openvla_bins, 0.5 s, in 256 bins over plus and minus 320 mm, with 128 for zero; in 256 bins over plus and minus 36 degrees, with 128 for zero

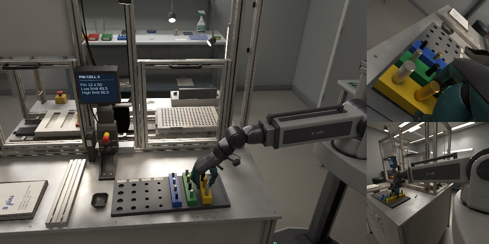R 80 246 1162, -1 89 46, -99 5 -12, 28, tips 15 26 122, 21 70 123, 4 70 123, -13 70 119, -28 64 108. Base. Camera 1718, 2 -87 -49

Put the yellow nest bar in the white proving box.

130 103 113 128 151 141 37 128 126 129 128 129 128 128 129 129 128 129 128 128 129 128 128 128 128
